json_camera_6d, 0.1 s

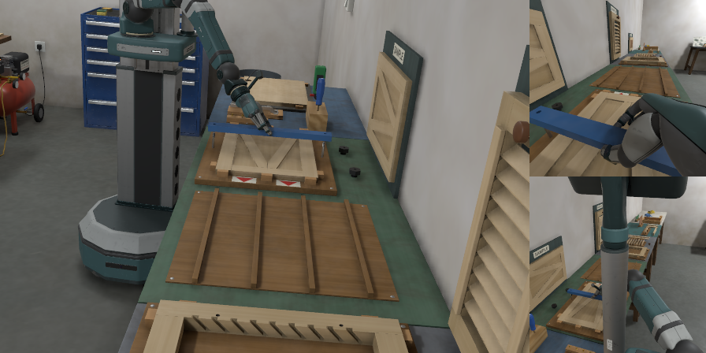R 13 -152 1898, 60 74 29, -3 38 -92, 18, tips 16 24 124, 16 69 125, 7 44 63. Base. Camera 643, 8 -92 -37
{"arm": {"position": [0.013, -0.152, 1.898], "rotation": [0.797, -0.547, -0.255, -0.032, 0.384, -0.923], "gripper": 0.018, "thumb": [0.016, 0.024, 0.124], "index": [0.016, 0.069, 0.125], "middle": [0.007, 0.044, 0.063]}, "base": [0.000, 0.000, 0.000]}

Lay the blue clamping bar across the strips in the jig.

{"arm": {"position": [0.012, -0.151, 1.898], "rotation": [0.802, -0.544, -0.245, -0.023, 0.381, -0.924], "gripper": 0.003, "thumb": [0.018, 0.042, 0.119], "index": [0.018, 0.051, 0.120], "middle": [0.007, 0.045, 0.063]}, "base": [0.000, 0.000, 0.000]}
